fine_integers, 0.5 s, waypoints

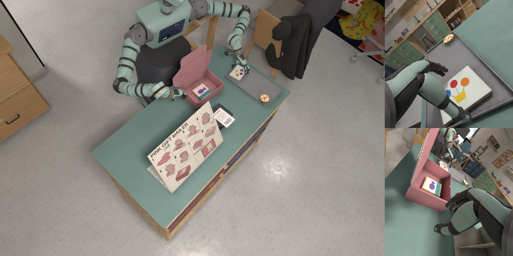R 535 -237 961, -8 9 -99, 29 96 7, 43, tips 13 12 105, 17 67 105, 3 68 105. L 533 257 858, 6 -13 -99, -95 -32 -1, 81, tips 13 16 100, 18 -93 103, 3 -92 104. Base. Camera 1219 -732 2239, -34 31 -89, 60 80 5
53539,-23749,96093,-4406,-30153,-1228,4333,1315,1161,10475,1746,6741,10535,340,6767,10519,53268,25731,85769,24869,-17878,1854,8060,1291,1560,10030,1793,-9275,10260,315,-9221,10390,0,0,0

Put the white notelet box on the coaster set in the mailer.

53534,-23778,96087,-4405,-30150,-1232,4346,1320,1149,10475,1747,6804,10542,321,6765,10516,54091,26028,83918,24868,-17889,1845,8060,1276,1235,10281,1791,-9048,10331,416,-9134,10432,1,-5,1
